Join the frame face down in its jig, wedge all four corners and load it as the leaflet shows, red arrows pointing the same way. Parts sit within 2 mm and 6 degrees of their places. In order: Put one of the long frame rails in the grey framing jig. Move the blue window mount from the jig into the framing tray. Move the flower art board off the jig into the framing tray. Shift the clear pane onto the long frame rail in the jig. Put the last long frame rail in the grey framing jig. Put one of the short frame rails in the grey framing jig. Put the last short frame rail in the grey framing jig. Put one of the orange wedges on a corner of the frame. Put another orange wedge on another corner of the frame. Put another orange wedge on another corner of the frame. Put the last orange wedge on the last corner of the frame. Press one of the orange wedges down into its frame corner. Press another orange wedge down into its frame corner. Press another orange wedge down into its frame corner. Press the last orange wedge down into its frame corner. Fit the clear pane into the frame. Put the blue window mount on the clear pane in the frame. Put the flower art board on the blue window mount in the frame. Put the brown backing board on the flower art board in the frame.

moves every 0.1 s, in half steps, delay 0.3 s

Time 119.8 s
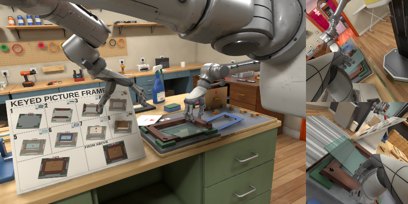C516 R544588477503600500410502456024t515530634i525570635m506570635r489546560e652527497 L471552415500600500410500457104t507524626i525374626m507373626r488373623e452471326

R504508499t500530489
R504506497t500530489
R504506497t499530489
Rt499530489
Rt499530489
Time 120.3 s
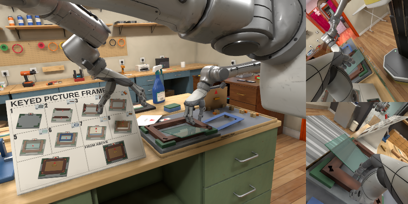C516 R544591477502600500410502456024t515530634i525570635m506570635r489546560e652529497 L471552415500600500410500457104t507524626i525374626m507373626r488373623e452471326

Rt499530489
R502500500t499530489
Rt499524492i499488496m500488495
Rt499510498i499495499m500495499
Rt500499500i499500500m499500500
Ri500501500m500501500
Ri500501500m500501500
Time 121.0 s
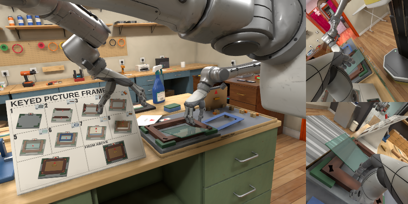C516 R544592477502600500410502456024t515529634i526570635m507570635r489546560e652529497 L471552414500600500410500457104t507524626i525374626m507373626r488373623e452471326

Rt500500499i500501500m500501500
Rt500498500i500503500m500503500
Rt499495500i500506500m500506500r500499503
Rr500498506
Rt500498500i500503500r500497507
Rr500498507
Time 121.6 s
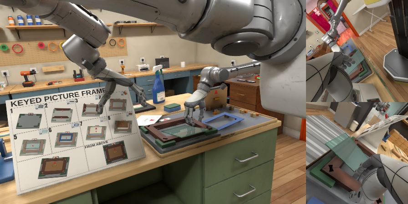C516 R544592477502600500410502456031t515526634i525574635m506573635r489546560e652529497 L471552415500600500410500457104t507524626i525374626m507373626r489373623e452471326

hold
Rr500500503
hold
Rr500500501
hold
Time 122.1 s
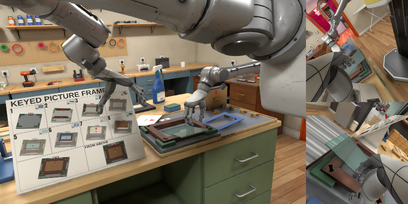C516 R544592477502600500410502456038t514523634i525578635m506578635r489543570e651529497 L471552415500600500410500457104t507524626i525374626m507373626r488373623e452471326

R504484499
R508466499
R531456506502494500500
R561460514500488500500e548450511
R583464518500484500500e566448507
R596468521500482500500
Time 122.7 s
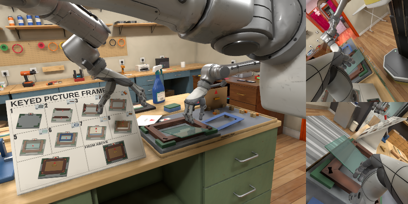C516 R547586477503600500411502454038t514523634i525578635m506578635r489543571e654525498 L471552415500600500410500457104t507524626i525374626m507373626r489373623e452471326

R600472522500480500500
R602472524498478498500
R600472522498478498500
R600472522498480498500
R598472522500480498500
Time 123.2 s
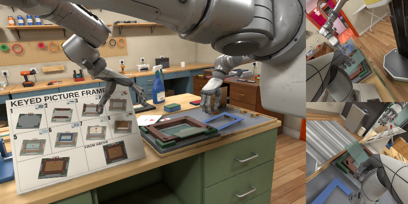C516 R570578483502600501420502440038t514523634i525578635m506578635r489543571e674513497 L471552415500600500410500457104t507524626i525374626m507373626r489373623e453471326

R596472521500482498500
R583476516500484498500
R565482515498486498500
R538488509e513480494
Re502490500
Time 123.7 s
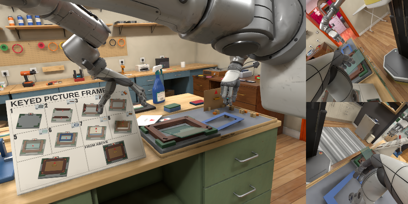C516 R594572489502600502431502428038t514523634i525578635m506578635r489543571e692503491 L471552415500600500410500457104t507524626i525374626m507373626r489373623e452471326

R504498499
hold
hold
hold
B500500504
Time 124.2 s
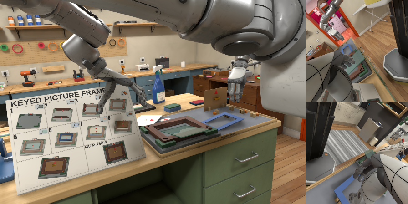C516 R599570490502600501433502426038t514523634i525578635m506578635r489543571e694500490 L471552415500600500410500457104t507524626i525374626m507373626r488373623e452471326

B500500517
B500500535
B500500550
B500500557
R499498496 B500500555
B500500544
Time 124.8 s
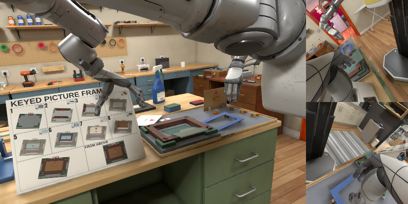C516 R590570490502600501438502421038t514523634i525578635m506578635r489543571e682500497 L468552406500600500413499451104t507524626i525374626m507373626r488373623e456471312

B500500526
hold
hold
hold
hold
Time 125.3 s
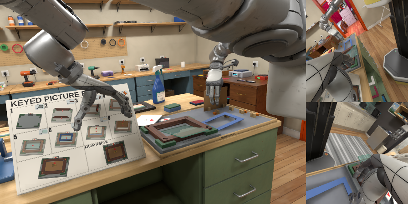C516 R570570485502600501451502413038t514523634i525578635m506578635r489543571e664500506 L462552384500600500421500439104t507524626i525374626m507373626r489373623e463471294

hold
hold
Rt499497501i499505501m500496498
Rt498487502i497516502m499482486
Rt496478501i495523501m499471467
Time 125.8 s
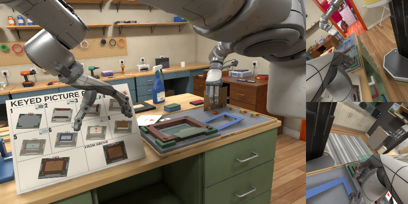C516 R571570486502600501451502413038t514523634i525578635m506578635r489543571e664500506 L462552385500600500421500439104t507524626i525374626m507373626r488373623e463471294

Rt496475499i494526498m500475457
Rt497479497i494517497m501489466
Ri496510497m501498479
Ri498504499
Rm500500495
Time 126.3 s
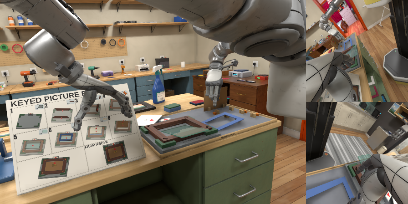C516 R571570486502600501451502413062t510498635i519606636m506547595r489543571e664500506 L463552385500600500421500439104t507524626i525374626m507373626r489373623e463471294

hold
hold
R523506507500496500500t501504501i500498501
R545514516500492500500t501508501i499495501
R557520520500490500500t502510501i500492501
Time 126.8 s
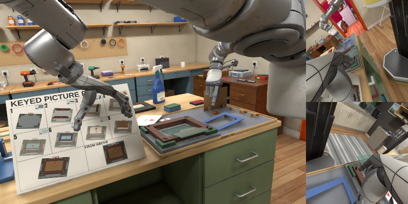C516 R571570486502600501451502413073t509490633i517612634m506547580r489543571e664500506 L463552385500600500421500439104t507524626i525374626m507373626r488373623e463471294

R557520520500488500500t502511500i500491500
R555518520500490500500t502510499i500490500
R553518521500490500500t502510496i500490499
R555518518500490500500t502510493i500490495
R555518518500490500500t502510490i500490492
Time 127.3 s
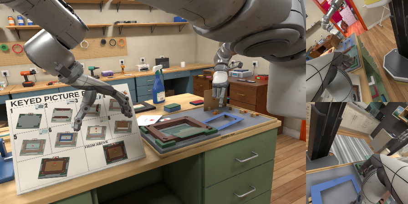C516 R582575490502600501458502409055t511503634i516602635m506547580r489543571e672499503 L463552385500600500421500439104t507524626i525374626m507373626r489373623e463471294

R555518520500490500500t502509492i500490490
R555518520500488500500t502509495i500491493
R555518518500488500500t502508498i501491496
R553520519500490500500i501490499e515494492
R553518519500490500500i501489500e509492493
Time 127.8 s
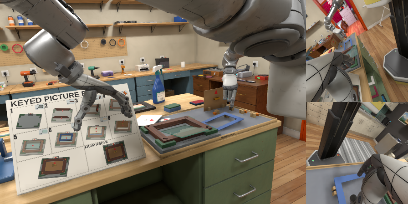C516 R596580496501600501466501406030t514519623i516584625m506547580r489543571e680498500 L463552385500600500421500439104t507524626i525374626m507373626r488373623e463471294

R553518521500490498500t500502500i500495500
R555518518500490498500t501503500i501495500
R555518518500490500500
R555518518500488500500t500504500
R553518521500490500500t501504500
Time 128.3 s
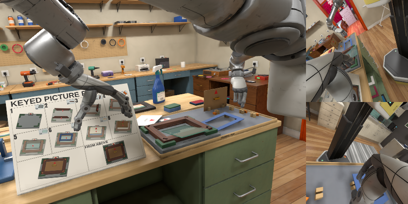C516 R610585501501600500475500403016t516526622i518571624m506547580r489543571e684496497 L463552385500600500421500439104t507524626i525374626m507373626r489373623e463471294

R553518521500490500500t501504500
R553518519500490500500t500501500i500497499
R553518519500488500500t500503499i500494498m500500498r500501498
R551518517502490500500t500499500i499500500m500500501r500500501
R534510509502494500500t500501501r500500501
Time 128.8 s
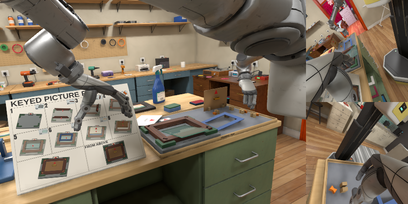C516 R624590507500600500485500401009t517532622i518569624m506547580r489543571e688496495 L463552385500600500421500439104t507524626i525374626m507373626r489373623e463471294

R512502502
Ri500501500
R500498498
hold
hold
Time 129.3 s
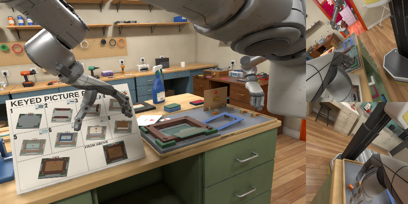C516 R632593510499600500490500400008t517533623i518568624m507547580r489543571e690496494 L463552385500600500421500439104t507524626i525374626m507373626r489373623e463471294

hold
R499500496
hold
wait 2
R502512498500502500500
R502528500
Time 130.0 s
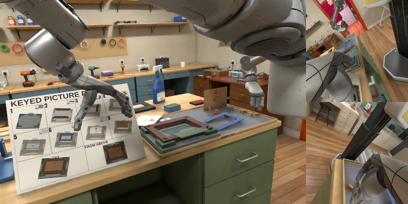C516 R632593510500600500490500400008t517533623i518568623m506547581r489543571e690496494 L463552385500600500421500439104t507524626i525374626m507373626r488373623e463471294

R500536500500502500500
R500530500
R502518498
hold
hold
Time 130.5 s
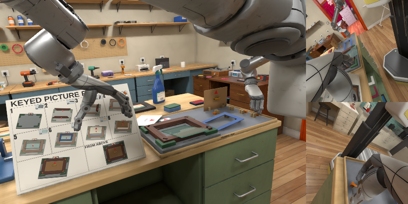C516 R632599510500600500489500401008t517533623i518568623m506547581r489543571e688500494 L463552385500600500421500439104t507524626i525374626m507373626r489373623e463471294

Rt501503499i500499500
Rt501506499i500495500
Rt501505500
Rt501504500i501495500
R500498498t501504500i501495500
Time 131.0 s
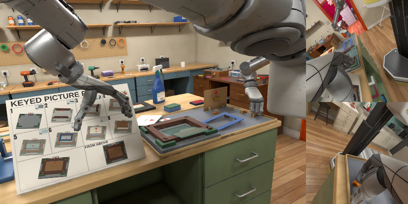C516 R632601510500600500489500401006t517535622i518568624m506547581r489543571e688501494 L463552385500600500421500439104t507524626i525374626m507373626r489373623e463471294

Rt501505500i501495500
Ri500495500
Rt500501500i500498499m500501500
Rt500503498i500495497m500500498r500500498
Rt500506497i501494496m500500496r500500497
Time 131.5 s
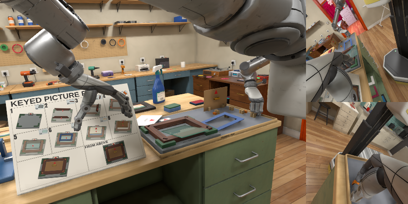C516 R632601510500600500489500401000t518541622i519562624m507546580r489543571e688501494 L463552385500600500421500439104t507524626i525374626m507373626r488373623e463471294

Rt500506497r500500497
Rt500507498i501494497m500500497r500500497
Rt500507498m500500497r500500497
Rt500505499i501496499m500500497r500500497
Rt500503499i500497499m500500497r500500497
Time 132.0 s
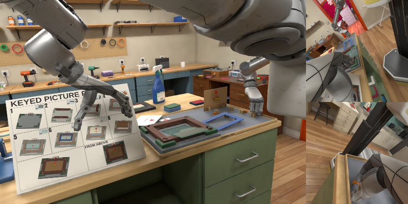C516 R632601510500600500489500401000t518541622i519561623m507547577r489543568e688501494 L463552385500600500421500439104t507524626i525374626m507373626r488373623e463471294

R502496498t500503499m500501497r500501498
R502478498t500503499m500501499
R497458496t500503499r500501500e502474500
R482440488500502500500e500466500
R465436479
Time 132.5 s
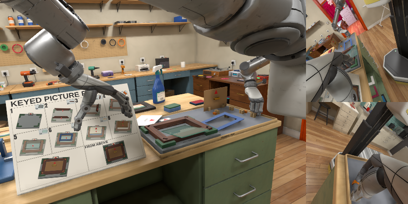C516 R632600510500600500489500401000t518541622i519561624m507547572r489544564e689500494 L463552385500600500421500439104t507524626i525374626m507373626r488373623e463471294

R436454463500504498500t500503499
R416480449498506498500t500504498i501496498
R403494443498506500500t500504498i501495498m500500499r500501499
R403496443498506500500t500505498m500500498r500501498
R403494443500506500500t500506498i501494497m500500497r500501498e449530527
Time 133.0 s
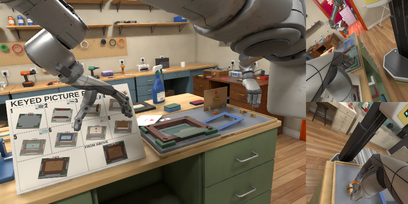C516 R622587504501600500487501401000t518541622i519561624m507548572r489545564e687495495 L463552385500600500421500439104t507524626i525374626m507373626r489373623e463471294

R405494441500506500500t500507498i501494497m500501497r500501498e441528529
R403494443500506500500t500507498r500501498
R405494443498506500500t500507498
R405494443498506502500t500507497
R405494443500506502500t500507497
